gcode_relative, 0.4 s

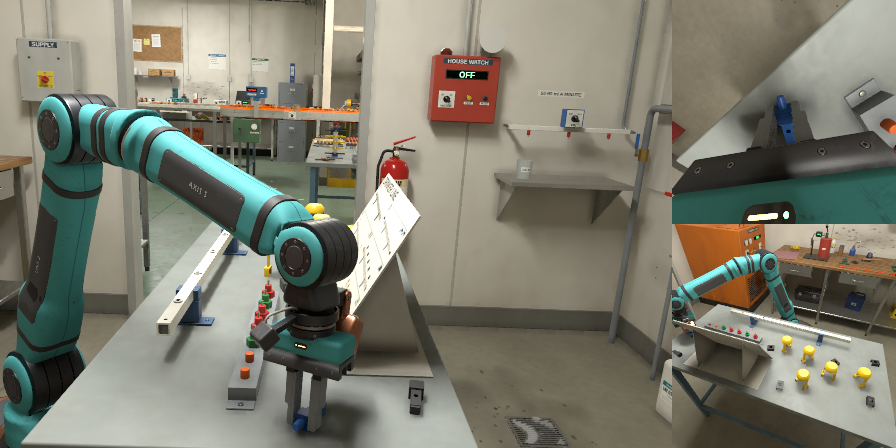R 728 -359 18, -2 -9 -100, -96 28 0, 21. Camera 865 -1007 446, -16 96 -24, 98 17 4

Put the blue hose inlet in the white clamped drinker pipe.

G91 G1 X-2.8 Y6.0 Z19.2 A0.0 B0.0 C0.0 S0.1
